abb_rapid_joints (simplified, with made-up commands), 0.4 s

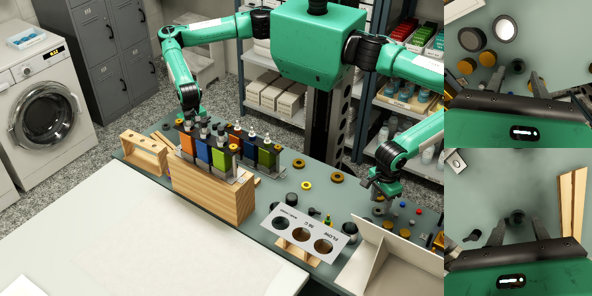R joints 83 48 -93 105 -97 83 -13, 569 -234 29, 0 1 -100, 94 -34 0, 52. L joints 107 81 -118 104 -90 78 -7, 498 521 49, 1 0 -100, -50 -87 0, 52. Torso joints 617. Base. Camera 1535 810 1162, -56 -52 -65, -64 77 -7
T_ROB_R: MoveAbsJ [83.4,48.2,-93.1,105.1,-96.5,82.9,-12.8], v10, fine, tool0;
T_ROB_R: g_MoveTo 52.0;
T_ROB_L: MoveAbsJ [107.4,80.7,-118.4,104.1,-90.3,78.0,-7.2], v10, fine, tool0;
T_ROB_L: g_MoveTo 52.2;
Set_torso [617.3];
Set_base [0.0,0.0,0.0];

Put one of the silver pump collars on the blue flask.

T_ROB_R: MoveAbsJ [82.8,48.1,-93.3,104.9,-97.1,82.4,-12.8], v20, fine, tool0;
